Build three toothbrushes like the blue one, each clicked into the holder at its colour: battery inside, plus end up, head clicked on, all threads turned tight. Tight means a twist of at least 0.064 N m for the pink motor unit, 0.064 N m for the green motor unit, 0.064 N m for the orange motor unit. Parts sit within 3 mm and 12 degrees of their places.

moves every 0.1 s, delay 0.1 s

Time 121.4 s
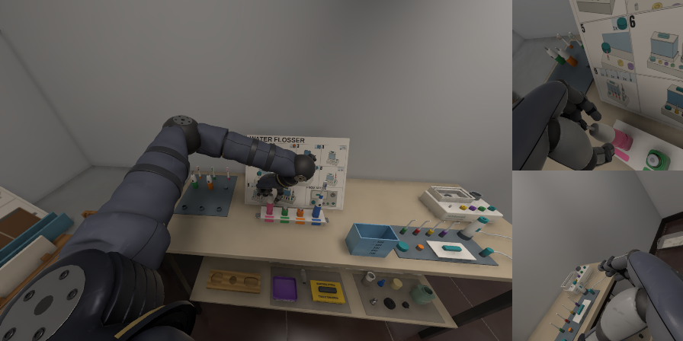C536 R640571217486521597599497515096t515488623i521606624m504606625r487607622l472604602e567613138 L515615363500600501575501434020t515478624i515428626m506457574r490459566l479460559e458545345 E536536

hold
Lt500496500i500505500
hold
Lt500496500i500506500
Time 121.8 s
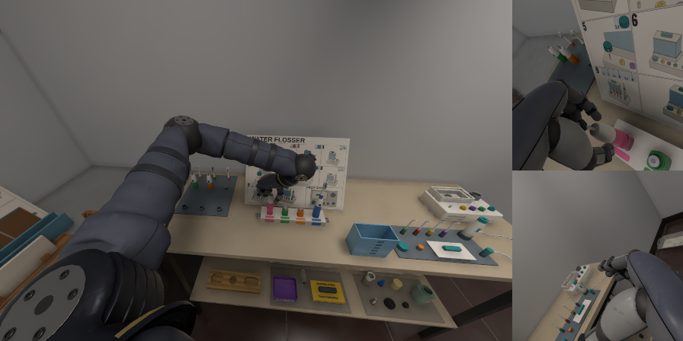C536 R640570217486521597599497515096t515488623i521606624m504606625r487607622l472604602e567613138 L516615363499600501576501434019t515477624i515429626m506457574r490459566l479460559e458545345 E536536

Lt499496500i500506500
Li500506500
Lt500499500i501506500
Lt500502500
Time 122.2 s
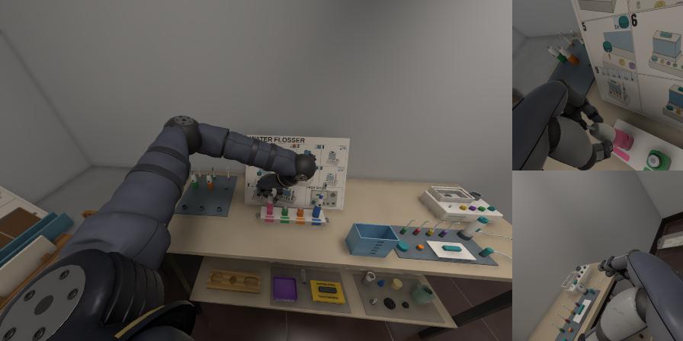C536 R640570217486521597599497515096t515488623i521606624m504606625r487607622l472604602e567613138 L516615363500600501575501434011t515473624i515437626m506457574r490459566l479460559e458545345 E536536

Lt501494499i501507498m500500499r500500499
Lt501487497i502512496m500500497r500500497l500500498
Lt501481495i502516494
L500500500500505500500m500500497r500500497l501500497
L500500500500519500500t502481495i503517494m500500497r500500497
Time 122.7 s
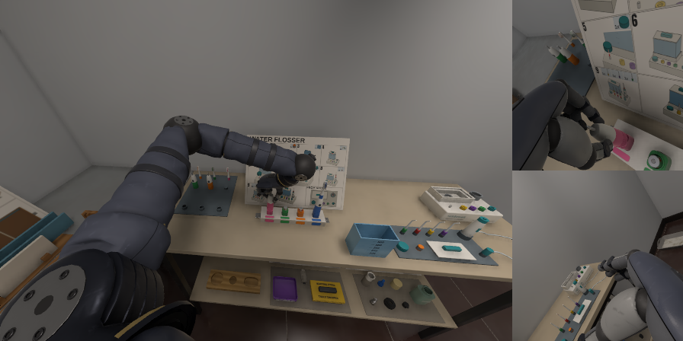C536 R640570217486521597599497515096t515488623i521606624m504606625r487607622l472604602e567613138 L515615363499600501575501434009t515472624i516439626m506456572r490459564l479460558e458545345 E536536

L500500500500533499500i503517494m500500497l501500498
L500500500500544499500m500500497r500500497l500500498e465494495
L500500500500549500500
L500500499500551500500t501483495m500500497r500500497l500500498
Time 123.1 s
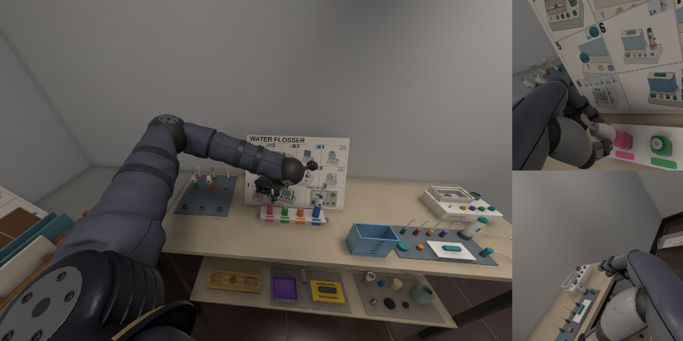C536 R640570217486521597599497515096t515488623i521606624m504606625r487607622l472604602e567613138 L516615364501600501539501408009t515471624i516439626m506456569r490460561l479460555e448543344 E536536

L500500499500551500500e450505487
L500500500500552500500m500500497r500499497l500499498
L500500500499550499500
L500500500499543499500m500499497e471504487
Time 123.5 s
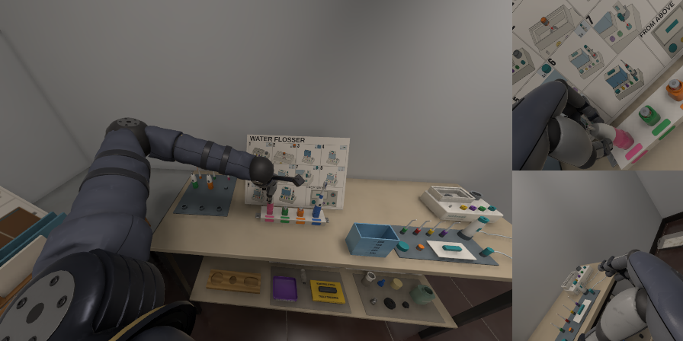C536 R640570217486521597599497515096t515488623i521606624m504606625r487607622l472604602e567612138 L516615363500600501462500408009t516471624i516439626m507456566r491459558l479460553e428545338 E536536

L499501500500538500500r499499499l500499499
L500501500500536500500
L500501500499534499500
L499500501499532500500e498508500
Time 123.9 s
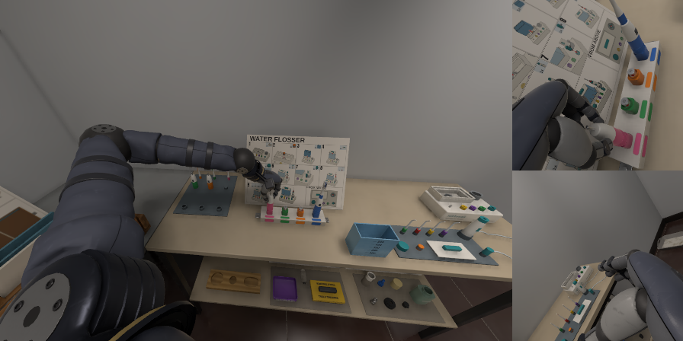C536 R640570217486521597599497515096t515488623i521606624m504606625r487607622l472604602e567612138 L516615363500600500412500452009t515471624i516439626m507455563r490458556l478458551e418547334 E536536

L499500501499532500500e502516503
L500500500499535500500e507521506
L500500500500537500500e511523508
L500501500500541500500
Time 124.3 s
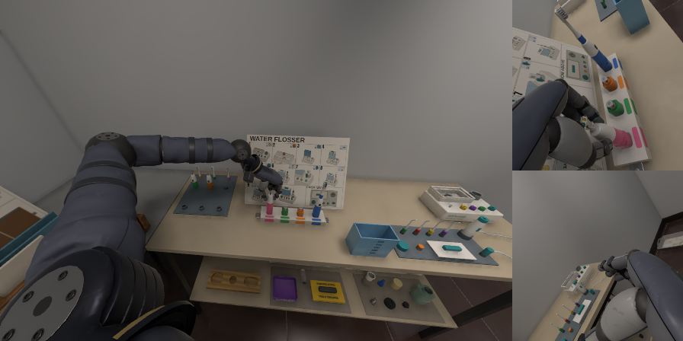C536 R640570217486521597599497515096t515488623i521606624m504606625r487607622l472604602e567612138 L516615363500600499400500494009t515471624i516439626m507455563r490458556l478458551e420552335 E536536

L500501500500547500500
L500500500500550500500
L500500500500551500500e544504515
L499500500500552500500
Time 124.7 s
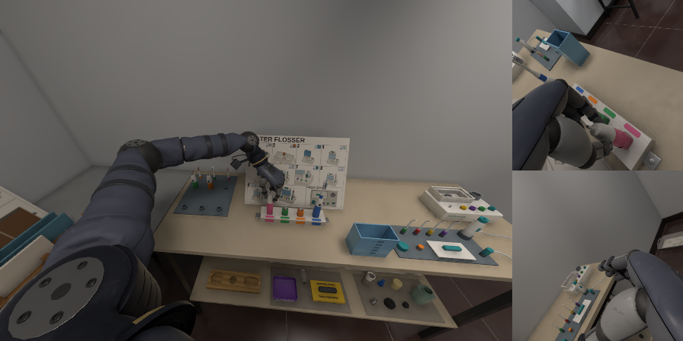C536 R640570217486521597599497515096t515488623i521606624m504606625r487607622l472604602e567612138 L516615363500600499425500566009t515471624i516439626m507455563r490458556l478458551e437559342 E536536

L499500499500552500500e549497511
L500500499500540500500
L500500500500520501500
hold
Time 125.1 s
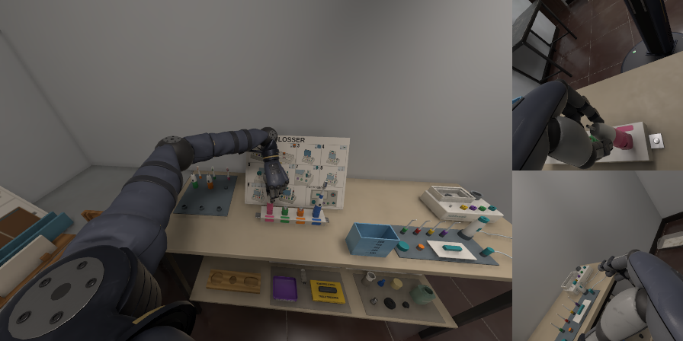C536 R640570217486521597599497515096t515488623i521606624m504606625r487607622l472604602e567612138 L516615363500600499477501597009t516471624i516439626m507455563r490458556l478458551e450558345 E536536

hold
hold
hold
L500500500500513500500t500479493i503520492r500499499e511496501
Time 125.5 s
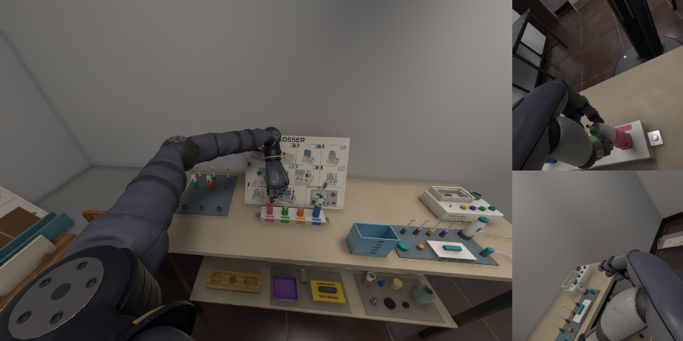C536 R640570217486521597599497515096t515488623i521606624m504606625r487607622l472604602e567612138 L516615363499600499482501598009t516471624i515439626m507455563r490458556l478458551e452558345 E536536

L499500500500528500500t501477492i504522491
L500500500501538500500
L501500499500544500500t500477492i504523491r500499500e529495499
L500500499500546501500e527487498
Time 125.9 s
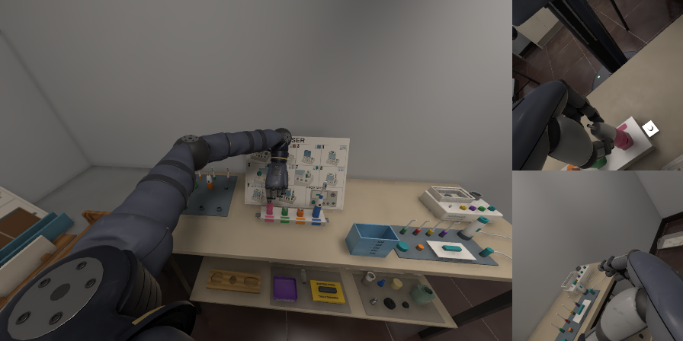C536 R640570217486521597599497515096t515488623i521606624m504606625r487607622l472604602e567613138 L516615363499600500527501596009t519471624i516439626m507455563r490457556l478458551e460558346 E536536

L499500500500543501500
L499500500500527500500t496478492e510492499
hold
L499500500500502500500t492478492i504524490
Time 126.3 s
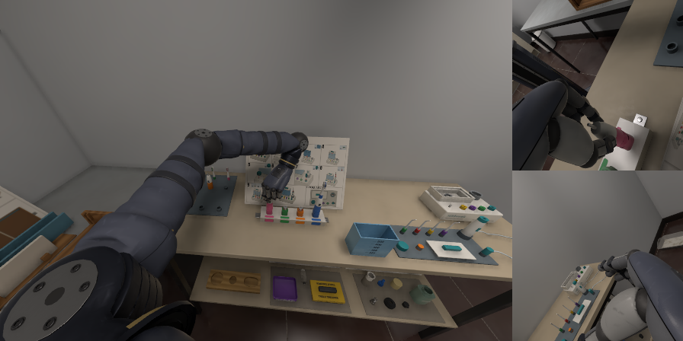C536 R640570217486521597599497515096t515488623i521606624m504606625r487607622l472604602e567613138 L515615363499600500570501572008t522470624i515439626m507455563r490457556l478458551e468553345 E536536

hold
Lt493484495i501519493
Lt502496499i492502499
Lt506502500i492491502
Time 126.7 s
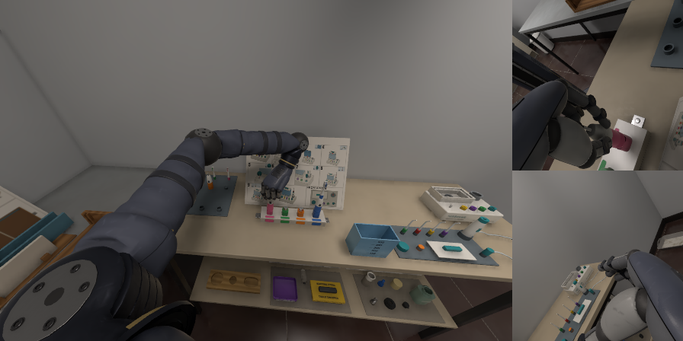C536 R640570217486521597599497515096t515488623i521606624m504606625r487607622l472604602e567613138 L515615363498600500570501571004t515469624i522446624m506454562r490457556l478458551e468553345 E536536

Lt507504501i497491502
Lt503506500i498490501
Lt501506500i498493500
Lt497508500i498489500m500500502r500502503l500501501
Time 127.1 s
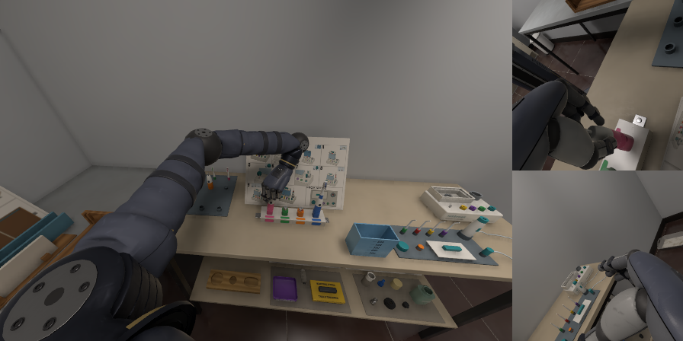C536 R640570217486521597599497515096t515488623i521606624m504606625r487607622l472604602e567613138 L515615363499600500570501571012t521473624i516436626m507455562r490457556l478458551e468553345 E536536

Lt496506500m500502507r500503504l501502505
Lt495504501m500503508r500501505l500501504
Lt496501500m500501510r500501503l500501503
L500498500m499499508r500500502l500500502
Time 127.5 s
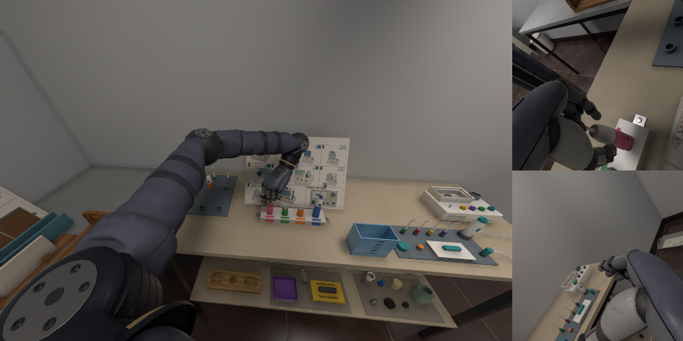C536 R640570217486521597599497515096t515488623i521606624m504606625r487607622l472604602e567613138 L515615363499600500570501571023t517479624i515427626m507458569r490459561l478460555e468553345 E536536

L500489500i500501500m499498507r500500502e500489499
L500479500m500499501r500500502l500500502e500481498
L500474499r500500502e499482498
L498474499500498500500r500500502l500500502e497483498
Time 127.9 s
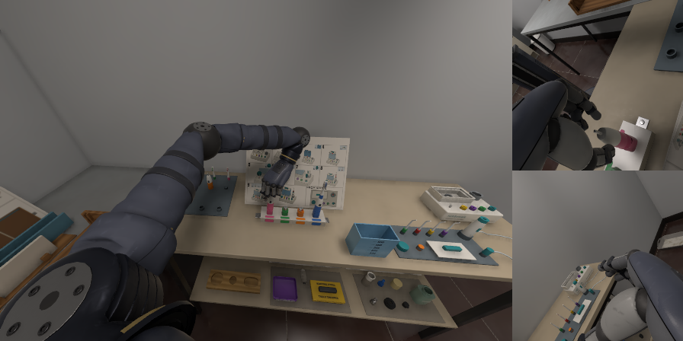C536 R640570217486521597599497515096t515488623i521606624m504606625r487607622l472604602e567612138 L516609362499600500570501571023t515479624i515427626m506456576r490459563l478460557e469549345 E536536

L488478499500493500500r500500502e486484499
L477482500500487500500r500500502l501500501
L463486506500478500500
L454489513500470500500l501501501
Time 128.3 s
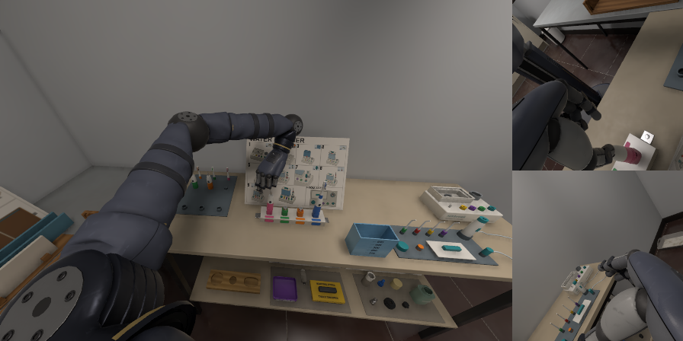C536 R640570217486521597599497515096t515488623i521606624m504606625r487607622l472604602e567613138 L508600363499600500559501581023t515479624i515427626m506456575r490459565l478460559e462542344 E536536

L449493520500463500500e451501495
L448497525500458500500e452504492
L451500527500456500500e457507491
L453503528500456500500e461508489
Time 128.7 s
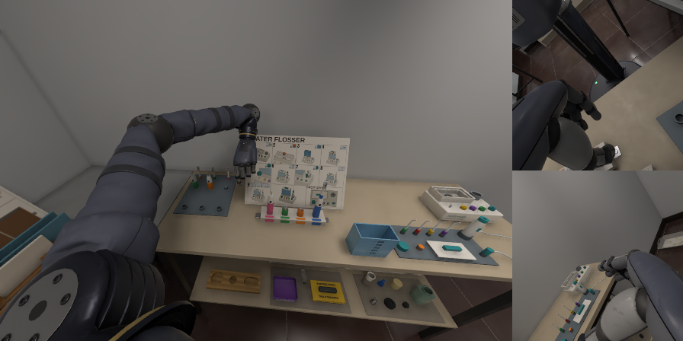C536 R640570217486521597599497515096t515488623i521606624m504606625r487607622l472604602e567612138 L486597372499600500504500600023t515479624i515427626m506456575r490459566l479461560e441543342 E536536

L454505530501456500500e465509489
L456506531501456500500e470508489
L457509532501457500500e476508491
L458512533501459500500e481509492
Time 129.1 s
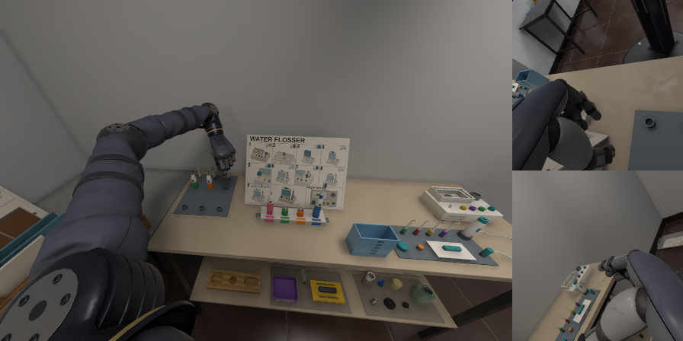C536 R640570217486521597599497515096t515488623i521606624m504606625r487607622l472604602e567613138 L466600385500600499440500580023t515479624i515427626m506456575r490459566l479461560e425547337 E536536

L463514533501464500500e490508496
L469515531501470500500
L477516527501477500500
L485515522501484500500
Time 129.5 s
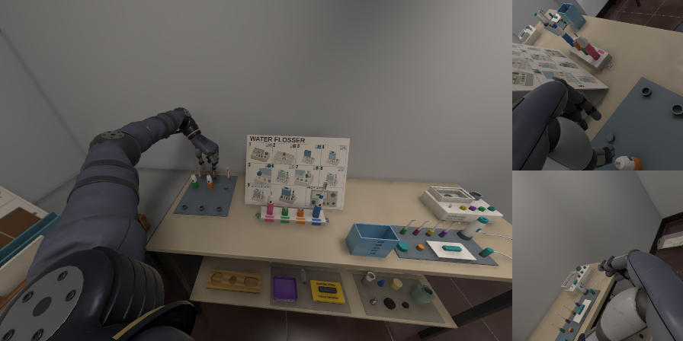C536 R640570217486521597599497515096t515488623i521606624m504606625r487607622l472604602e567613138 L450606399500600499408500538023t515479624i515427626m506456575r490459566l479461560e421551335 E536536

L492514515501490501500
L497512509501495501500
L499507504500498500500
hold
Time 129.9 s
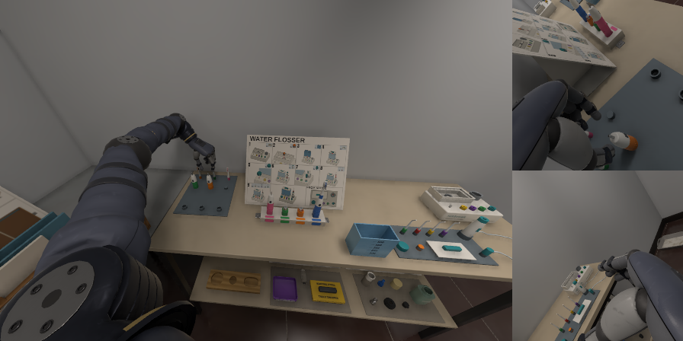C536 R640570217486521597599497515096t515488623i521606624m504606625r487607622l472604602e567613138 L447612405500600500403500525023t515479624i515427626m506456575r490459566l479461560e425555338 E536536

hold
hold
L500507500
L500515501501500500500
L500520501
